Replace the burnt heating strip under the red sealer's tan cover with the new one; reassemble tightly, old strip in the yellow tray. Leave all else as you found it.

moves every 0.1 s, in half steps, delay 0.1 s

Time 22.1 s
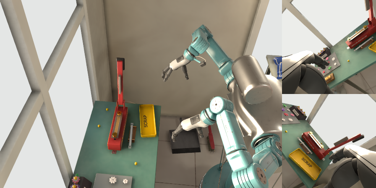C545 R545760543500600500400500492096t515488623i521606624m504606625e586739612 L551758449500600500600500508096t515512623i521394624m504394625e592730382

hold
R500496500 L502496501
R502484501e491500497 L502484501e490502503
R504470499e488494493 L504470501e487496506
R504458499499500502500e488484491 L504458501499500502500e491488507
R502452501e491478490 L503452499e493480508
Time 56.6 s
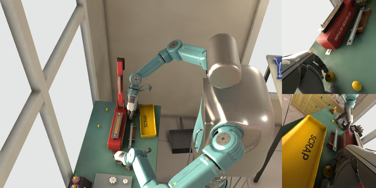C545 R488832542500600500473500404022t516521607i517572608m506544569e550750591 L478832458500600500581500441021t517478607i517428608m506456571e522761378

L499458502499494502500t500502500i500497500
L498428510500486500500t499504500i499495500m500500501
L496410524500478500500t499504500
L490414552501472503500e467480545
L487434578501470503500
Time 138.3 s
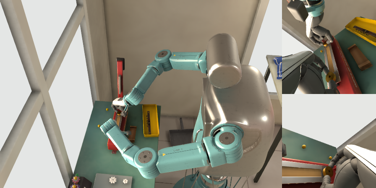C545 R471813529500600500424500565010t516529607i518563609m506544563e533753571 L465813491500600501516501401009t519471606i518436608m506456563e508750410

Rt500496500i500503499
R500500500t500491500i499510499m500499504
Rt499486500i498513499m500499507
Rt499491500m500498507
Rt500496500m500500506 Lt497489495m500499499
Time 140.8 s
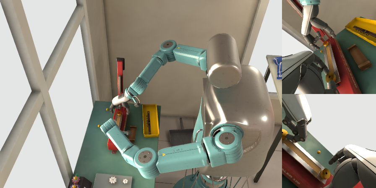C545 R472808527500600500400500510049t515503624i515590625m506543574e539746584 L465813491500600500516500401010t519471606i518436608m506455562e508750410

R520500486
hold
hold
hold
R507500522
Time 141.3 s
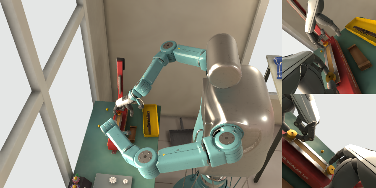C545 R476808525500600500401500510049t515503624i515590625m506543574e540747584 L465813491500600500516500401010t519471606i518436608m506455562e508750410

R513498541
R507494539e522482527
R500490523e510484514
R495482509
R494482504t500501499i500497496
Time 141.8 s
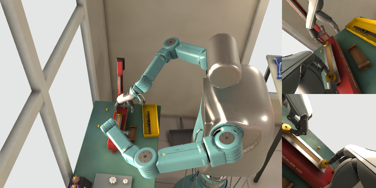C545 R477807531500600500400500510049t515503624i515591625m506543574e544744588 L465813491500600500516500401010t519471607i518436608m506455562e508750410

R490488498500492500500t500505494i500491488
R483500494500482500500t501511486i501488483
R476506491500472500500t501511484i501490486
R472512490500470500500t501509487i501491493
R476518491499474502500t501510493i501495498
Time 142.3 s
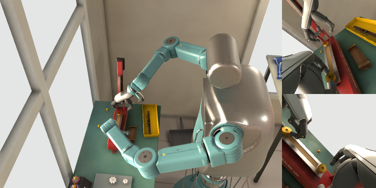C545 R474805531500600500400500501035t516512616i516579612m506543574e543743588 L465813491500600500516500401010t519471607i518436608m506455562e508750410

R483524494499482502500t500504498i501498499
R492530497500490500500t500502499i500498500
R496532499t500502500i500497500
R500522500
Rt500503500
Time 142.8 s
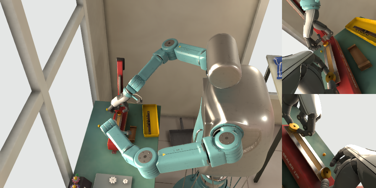C545 R470812529500600500401500484022t516520606i517572608m506543574e542746586 L465813491500600500516500401010t519471607i518436608m506455562e508750410

Rt500502499i501496499m500500499
Rt500506498i501492497m500500497
R500500500t501503500i501496500m500501500
Rt501503500i500496501
Rt501502501i500497502m500500502 Lt497489495i503515492
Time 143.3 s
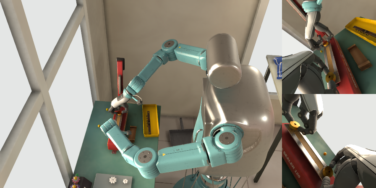C545 R470813529500600500401500484013t517526605i518564606m506543572e542746586 L465813491500600500516500401010t519471607i518436608m506455562e508750410

Rt500503501i500496501m500500501
Rt500498500i500498500
Rt500503499i501496498m500500499
Rt501508496i502492495m500500497
R502500501500504500500t501513495i502488493
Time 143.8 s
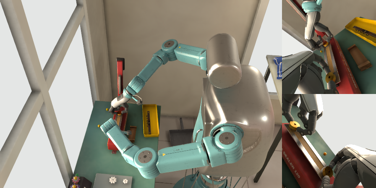C545 R470813529500600500401500484011t517527606i518562608m506543573e542746586 L465813491500600500516500401010t518471607i521437609m506455562e508750410

R502500501500532500500i502489494m500500497e491506488
R502500501500562500500t501512495i502486494m500500497
R502500501500578500500m500500497
R502500501500582500500m500500497e468522454
R502502501500582500500
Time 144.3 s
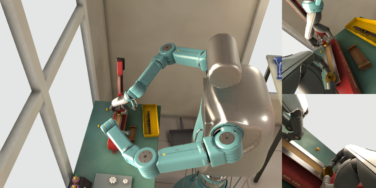C545 R470813529500600500404500527009t516529607i518562608m506544569e539749581 L465813491500600500516500401010t518471607i521437609m506455562e508750410

R502502501502576501500t503512494i503487493m500500497
R500500500502548501500
R500500500500520500500
Rm500501497
hold
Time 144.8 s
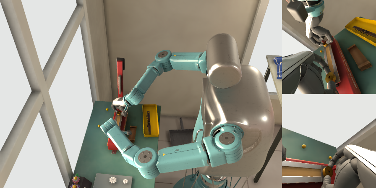C545 R471813529500600500424500565008t515530607i520562608m506544565e533753571 L465813491500600500516500401010t518471607i521437609m506455562e508750410

hold
Rt502506498i500493497m500500501
Rt500499500i500499500m500499502
Ri500501500
Rt500498500i500502500 Lt499489495
R500502500t500498500i500502500
Rt500497500i500503500
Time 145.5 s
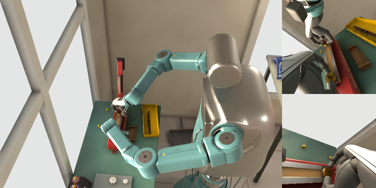C545 R470813529500600500424500565011t514528607i519564609m506544565e533753571 L465813491500600500516500401010t518471607i521437609m506455562e508750410

Rt501491500i499509499m500500503
Ri498508499m500500506
Rt502496499m500500506
Rt502501499m500500506
R500500500500482500500i499500500
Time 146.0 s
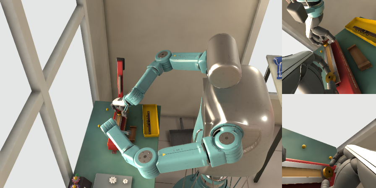C545 R470813529500600500424500565023t515520607i518573608m506543571e533753571 L465813491500600500516500401010t518471607i521437609m506455562e508750410

R497500501500452500500m500500503
R497500501500430500500e528476551
R499500502500420500500 Lt500489495
R500498500500418500500
R498500499498420499500
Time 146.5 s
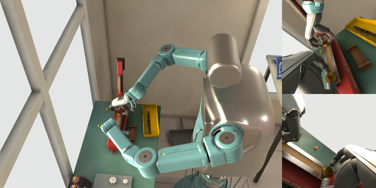C545 R470813529500600501402500520021t517522606i517572608m506543574e538750580 L465813491500600500516500401010t518471607i521437609m506455562e508749410

R498500499497438501500e518476528
R497498501499468502500
hold
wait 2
Ri500499499
Rt500504499i500495498m500500498
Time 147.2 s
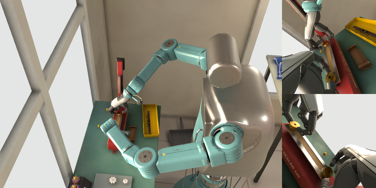C545 R470813529499600500401499484021t517522606i517572608m506543574e541745586 L465813491500600500516500401010t518471607i521437609m506455562e508750410

Rt500501500i500498499m499500500
Rt501505499i501495499m500500498 Lt501489495
Rt500500501i500499501m500500501
Rt500503501i500496501
Rt500502501i500496501
Rt501504500
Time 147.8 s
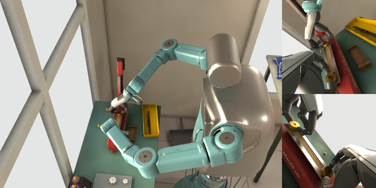C545 R470813529499600500401500484016t517525606i517568607m506543574e541745586 L465813491500600500516500401010t518471607i521437609m506455562e508750410

Ri501495500
Rt500499500i500495500
Ri500499500
Rt500504498i500496498m500500499
Rt501510496i502492495m500500497
Rt501507497i501494496
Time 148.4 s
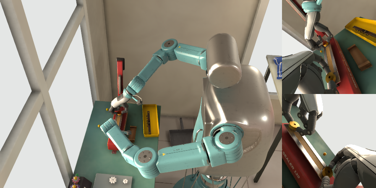C545 R469813529499600500401500484012t517527607i518563608m506543574e541745586 L465813491500600500516500401010t518471607i521437609m506455562e508750410

R502500501500516500500t501506498i501494497m500500497
R502500501500548500500i501493497m500500497
R503500499500572500500t501507498i501491497m500500497
R501502498500580500500t502508497i502490496m500500497 Lt502489495
R501502496500582500500t503510495i502489495m500500497e463522448
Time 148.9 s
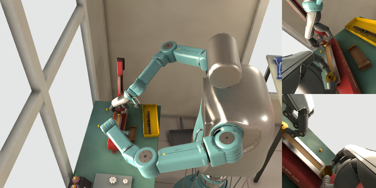C545 R470813530500600500401500513009t516529607i518563608m506543569e540748583 L465813491500600500516500401010t518471607i521437609m506455562e508750410

R501502496500582500500t504511495m500500497
R499502496502564501500t506512494i502488494m500500497
R498502495502534501500m500500497
Rm500501498
R498500495
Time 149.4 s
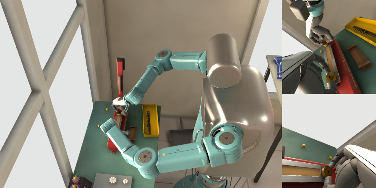C545 R471813530500600500423500564008t512530606i518562607m506543565e533753572 L465813491500600500516500401010t519471607i521437609m506455562e508750410

hold
R500500500 L500500500
hold
hold
R494498494
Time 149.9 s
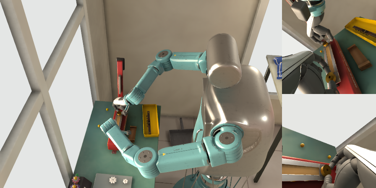C545 R472813530500600501424500565004t514533605i518559607m506544563e533753572 L465813491500600500515500401010t519471607i521437609m506455562e508750410

Rt506509496i501492496m500501499
Rt504506498i501494498 Lt501492497i499510495
Rt501501499i500498499m500499500 Lt500498499i499502499
Rt500498500i500501500m500499501 Lt500501500i500499500
Rt500497500 Lt500502500i501498500
Rt501497501i500501499 Lt500503500i501498500
Rt501497500i500501499 L498500499t500503501i501498500
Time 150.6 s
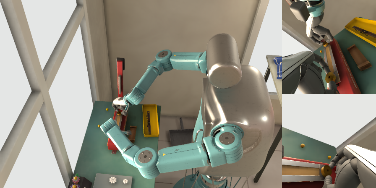C545 R471813530500600500424499565008t513530606i518562607m506544564e533753572 L466813491500600500516500401012t519472607i521435609m506455562e508750410

Rt502493500i499508499m500500502 Lt499507500i500493500m500501503
Rt503487500i498515500m500500506 Lt497510500i497489499m500502507
Rt502486500i498516500m500499507 Lt497508499i496491499m500502508
Rt502493500i499508501m500499507 Lt498504499m500501507
Rt501499500m500500505 Li498498499m500500505
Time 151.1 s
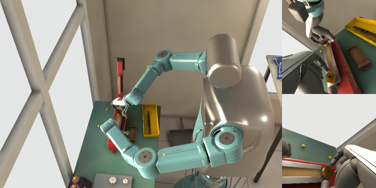C545 R471813530500600500424500565028t515517607i516577607m506543570e533753572 L465813491500600500516500401027t516483607i518424608m506457569e508750410

Lm500500504
R500494500i500499500 L500496500i499500500
R499478497m500500501 L502484501
R501456496t499496503i499503503 L505464498t499504503i498496503
R514430497500496500500t499491510i499509511 L511440493500498500500t499509511i499490512
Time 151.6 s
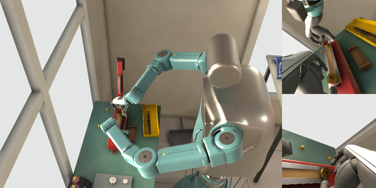C545 R471810529500600500424500565028t516517607i516577608m506543574e533753572 L466810491500600500516500401027t516483606i516424608m506457574e507749410

R534414500500490500500t499488515i499511517 L520426486500494500500t500512515i499486517
R562416505500484500500t499490514e521460548 L539426476500488500500t499510514
R583428507500478500500t501495508e533462557 L556434463500484500500t500506508
R594440504501474498500t503498503i501502502e538468554 L568444454501480498500t503503504
R590450503499476497500t501500501i500502501 L573454450499480497500t502501501
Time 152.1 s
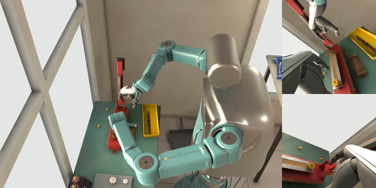C545 R482792530499600500418499557047t515504623i515589625m506543574e536744581 L473794486499600500523500403048t515496623i515409625m506457574e507739397

R571462502499482497500t500499500 L575460451499480497500e521464431
R547476504501488498500t499498500 L567464456499482497500t498500500
R523488502501492498500t499499500 L552472468501486498500
R506498500 L533482478500490500500
L515490488
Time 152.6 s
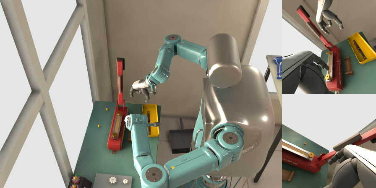C545 R498783530499600500410499543049t516503624i515591626m506543574e544740589 L491783474500600500540501408049t515497625i515409625m506457574e512731380

hold
hold
hold
hold
hold
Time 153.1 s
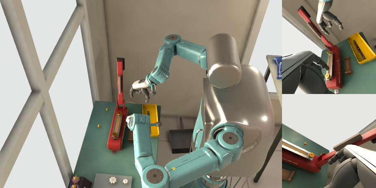C545 R498783530500600500410500543049t515503624i515591626m506543574e544740589 L492783473500600500541500409049t515497625i515409625m506457574e513731379

hold
hold
hold
hold
hold
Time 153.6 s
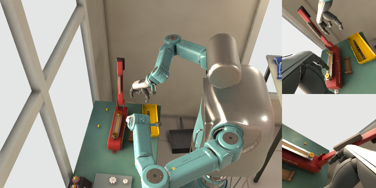C545 R498783530500600500410500543049t515503624i515591626m506543574e544740589 L492783473500600500541500409049t515497625i515409625m506457574e513731379

done
